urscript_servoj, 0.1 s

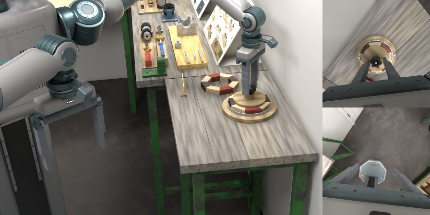R joints 96 18 -79 120 -79 98 -77, 442 -8 1080, 0 0 -100, 0 -100 0, 128. L joints 56 112 -86 98 99 -61 2, 245 764 890, 0 0 -100, 31 -95 0, 51. Torso joints 722. Base. Camera 1359 -376 1760, -71 48 -51, 59 81 -6
servoj([1.6779, 0.3149, -1.3850, 2.0936, -1.3721, 1.7077, -1.3400]) # right
rq_move(0) # right
servoj([0.9858, 1.9476, -1.5079, 1.7033, 1.7345, -1.0653, 0.0396]) # left
rq_move(153) # left
set_torso([0.722])
set_base([0.000, 0.000, 0.0000])

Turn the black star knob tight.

servoj([1.6794, 0.3146, -1.3837, 2.0928, -1.3699, 1.7085, -1.3401]) # right
servoj([0.9604, 1.9489, -1.4944, 1.7022, 1.7459, -1.0535, 0.6453]) # left
set_torso([0.721])
set_base([0.000, 0.000, -0.0003])
